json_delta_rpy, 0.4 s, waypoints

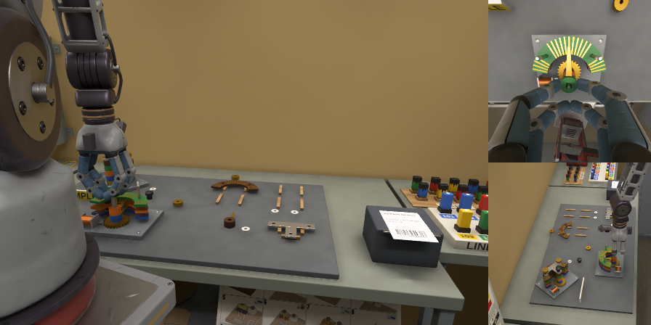R 575 213 110, 0 0 -100, 27 -96 0, 21, tips 18 -19 146, 18 18 146, -18 6 143, -18 -6 143. Base. Camera 84 -312 388, 87 38 -31, 40 -92 1

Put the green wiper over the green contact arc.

{"arm": {"position": {"x": 0.0, "y": 0.0, "z": -3.0}, "grip": 0.05, "thumb": {"thumb_x": 0.0, "thumb_y": 12.1, "thumb_z": -4.2}, "index": {"index_x": 0.0, "index_y": -17.6, "index_z": -6.4}, "middle": {"middle_x": 0.0, "middle_y": -4.4, "middle_z": -2.8}, "ring": {"ring_x": 0.0, "ring_y": 4.4, "ring_z": -2.8}}, "base": {"forward": 0.0, "left": 0.1, "turn_left": 0.0}}
